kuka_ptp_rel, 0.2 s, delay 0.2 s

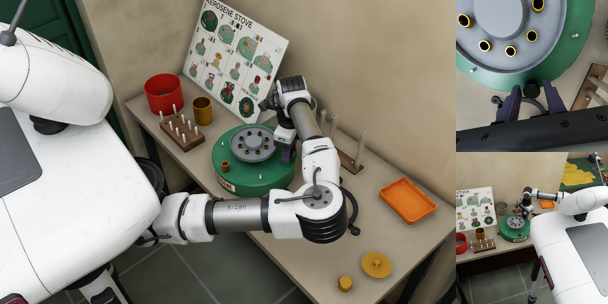R joints 50 101 -88 113 -80 87 -55, 688 62 893, 1 0 -100, 88 48 1, 37. Torso joints 579. Base. Camera 152 -546 1773, 34 59 -73, 82 -56 -8

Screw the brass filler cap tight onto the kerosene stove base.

PTP_REL {A1 0.08, A2 0.47, A3 0.69, A4 -0.13, A5 0.70, A6 0.46, A7 -0.11}
